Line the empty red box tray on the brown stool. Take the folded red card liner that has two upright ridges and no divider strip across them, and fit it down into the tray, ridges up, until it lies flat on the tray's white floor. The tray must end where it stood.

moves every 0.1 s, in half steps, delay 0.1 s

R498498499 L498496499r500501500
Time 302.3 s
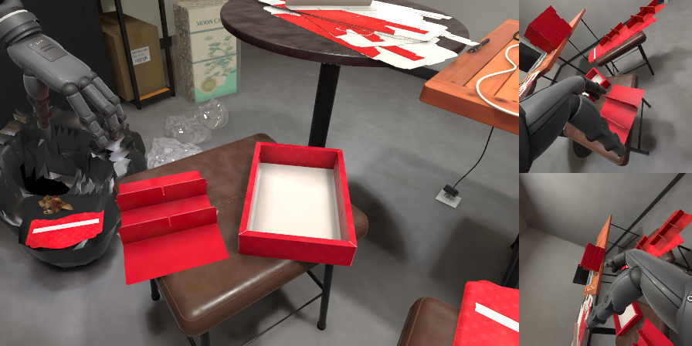C540 R446513269550486585585528455096t517487622i529606624m506607625r482607621e401567185 L432576363500600500404500529096t517513622i529394624m506393625r482393621e344564389

L500498503498498499500t500495502i499506501m500506500r501506500
L504500511500494497500t500489502i499511501m500512500r501512500
L509504522498486493500i499511501m500512500r501512500
R496496499 L514508531495478491500t500489500i499512500m500512500r501512500
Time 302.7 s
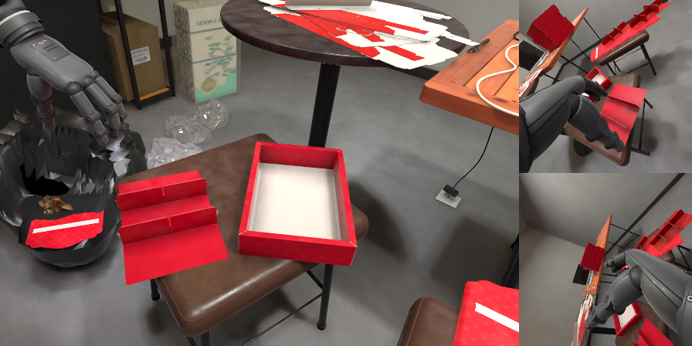C540 R446514269550486585585528455096t517487622i529606624m506607625r482607621e401567185 L433577365501600499403501525086t517505624i528403625m506402625r483402621e343564389

L519512540494468488500t500490500i499512500m500512500r501512500
L526516548492458484500t500490500i499511500m500512500r501512500
L529520550491450483500t500489500i499511500m500512500r501512500
L529522550490446480500t500490500i499512500m500512500r501512500
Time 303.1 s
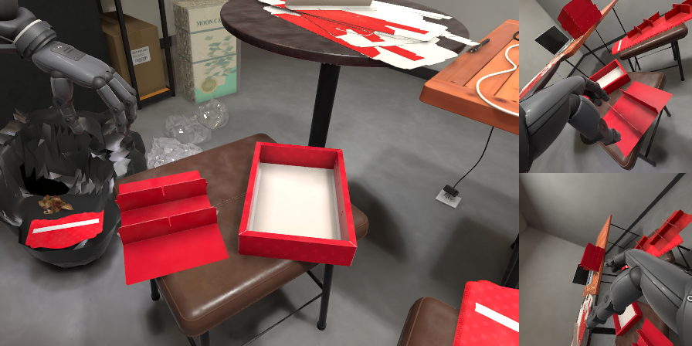C540 R446513269550486585585528455096t517487622i529606624m506607625r482607621e401567186 L439581374512599495401512498060t517493624i527417625m506416625r484417621e340569384

L530524543490444477500t500491500i499512500m500512500r501512500
L527526534488442476500t500491500i499505500m500507500r500505500
L526526522488440476500t500490500i499506500m500505500r500505500
L523524513489440479500t500499499m500502499r500503500
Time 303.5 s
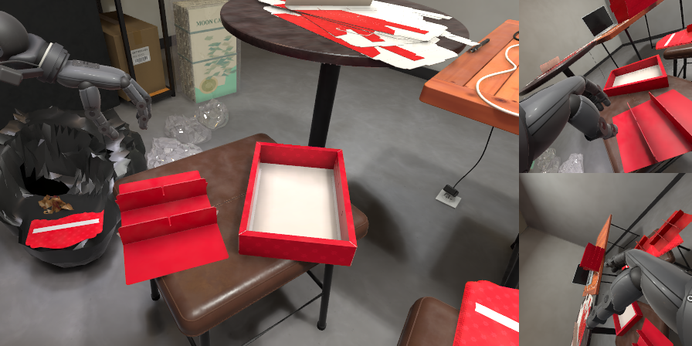C540 R446513269550486585585528455096t517487622i529606624m506607625r482607621e401567186 L446587383530595495415525455037t517482624i526428625m506429625r485428621e340581374

L521524506489440479500t501489498i499510498m500506499
L518526499490440477500t500496500i500501500m500502500
L517526491490442477500t500493499i500503499m500501500e538550418
L515526484489442479500t501486497i500506498m500503499e530528448
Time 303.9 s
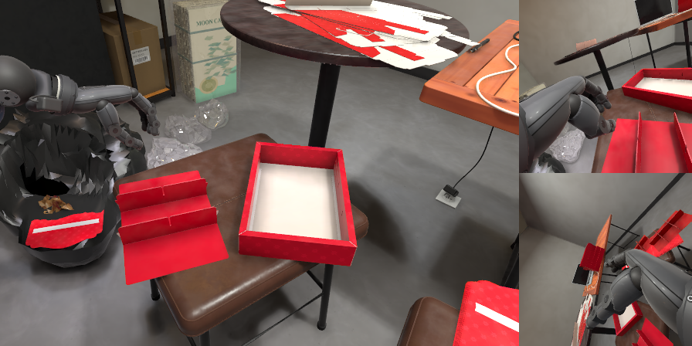C540 R446513269550486585585528455096t517487622i529606624m506607625r482607621e401567186 L452593384546588505449531420023t517474623i525435624m506433624r485431621e348597355

L512526481489440479500t499501500i500498500m500499500e533522460
R498498499 L513524477489440479500e541520466
L513522477490444480500t499508502m500498501e548516474
L510520477490448480500e550514478
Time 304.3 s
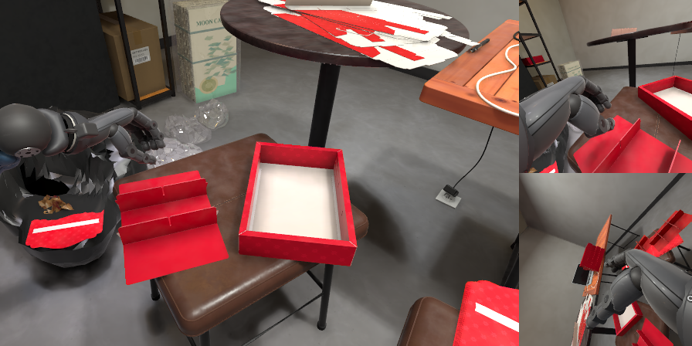C540 R446513269550486585585528455096t517487622i529606624m506607625r482607621e401567186 L455599380555581520494527404023t517472623i525434624m506432624r485431621e355602345

L509518479491456483500e547510485
L507514480493464487500e542506492
L505508486495474491500e534502498
L502504491498484493500e524500501
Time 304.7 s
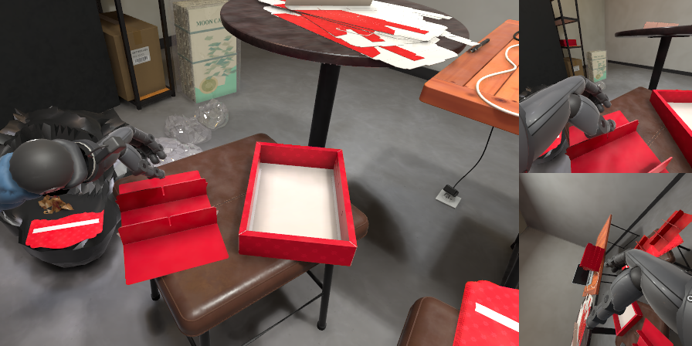C540 R446513269550486585585528455096t517487622i529606624m506607625r482607621e401567186 L458604376556576533529520406025t517474624i525433624m506432625r485431621e366604341

L499500494500492497500e514500501
hold
hold
hold
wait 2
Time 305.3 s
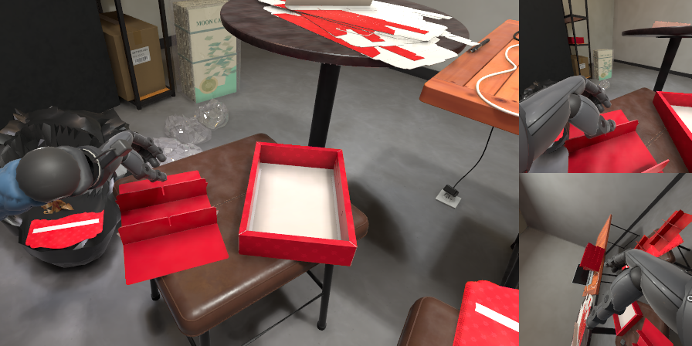C540 R446513269550486585585528455096t517487622i529606624m506607625r482607621e401567186 L458604375555575535533519407025t517474624i525433624m506432625r485431621e367604341

L497494500
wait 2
L498498499
L498504499
L500510500
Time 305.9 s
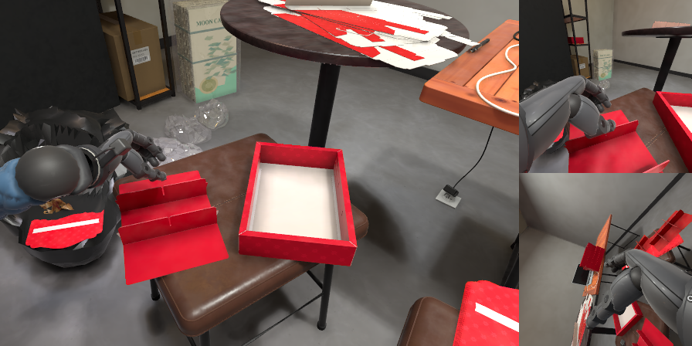C540 R446513269550486585585528455096t517487622i529606624m506607625r482607621e401567186 L458604376555575535533519407025t517474624i525433624m506432625r485431621e367604341

L500522500498500499500e496498512
L500532500t500496500i500501500m500503500r500503500e492496514
L499538502t500494500i500504500m500505500r500505500e490498503
L499538502m500505500r500505500e491500498
